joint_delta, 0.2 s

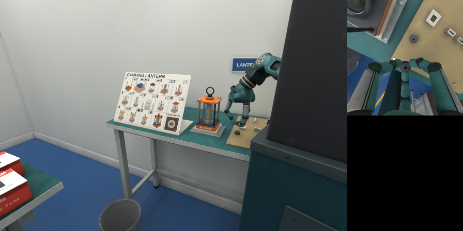R joints -52 2 97 33 -76 122, 250 313 85, 0 0 -100, 31 -95 0, 20, tips 0 -18 152, 16 9 152, -16 9 152. Torso joints 824. Base. Camera -408 41 370, 66 66 -35, 70 -72 -2

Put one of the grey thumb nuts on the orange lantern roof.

R484523570503404528486t500509496i488493493m512493493 B500500500
